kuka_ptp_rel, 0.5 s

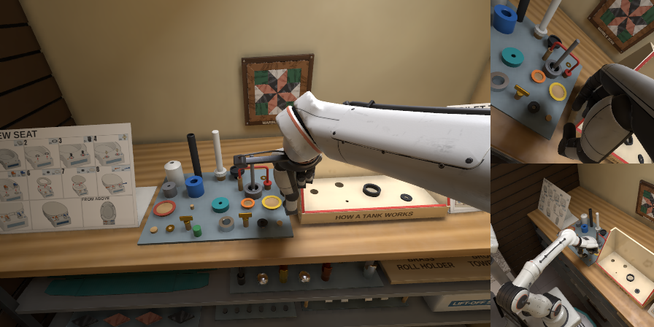R joints -24 -25 129 -37 55 19, 450 123 108, -4 -8 -100, 100 1 -4, 13, tips 24 42 155, 24 92 156, 9 61 105, -14 57 93, -31 55 85. Torso joints 357. Base. Camera -14 215 531, 84 1 -54, -2 -100 -5

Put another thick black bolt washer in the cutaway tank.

PTP_REL {A1 -1.36, A2 7.19, A3 4.28, A4 9.81, A5 -19.23, A6 -0.68}
GRIP(13.7)
